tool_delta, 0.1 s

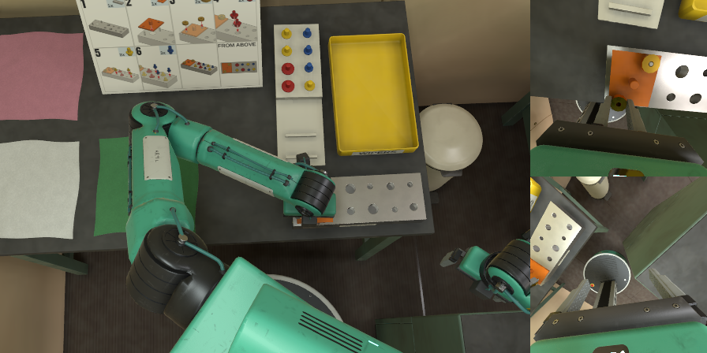R 413 1127 92, 0 100 0, 82 0 -57, 110. L 98 1289 254, 1 100 0, 100 -1 -2, 27. Base. Camera 2221, 0 97 26, 100 0 0

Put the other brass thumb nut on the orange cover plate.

R500500500500500500500 L500500502500500513473 B500500500
